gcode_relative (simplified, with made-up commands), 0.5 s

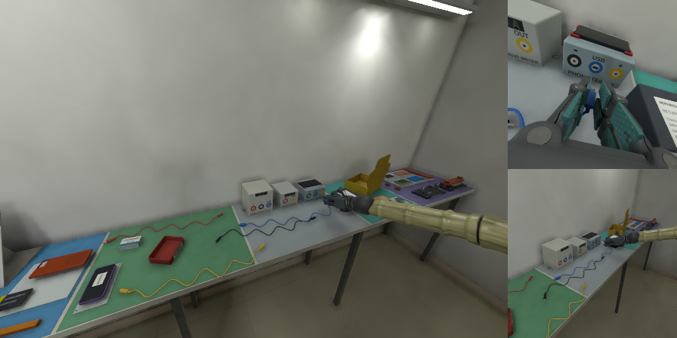R 869 -613 74, 88 14 -45, 16 -99 0, 16. Camera 141 -25 639, 90 -18 -40, -20 -98 0

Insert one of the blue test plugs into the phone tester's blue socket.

G91 G1 X0.5 Y2.4 Z0.5 A0.0 B0.0 C0.0 S0.0
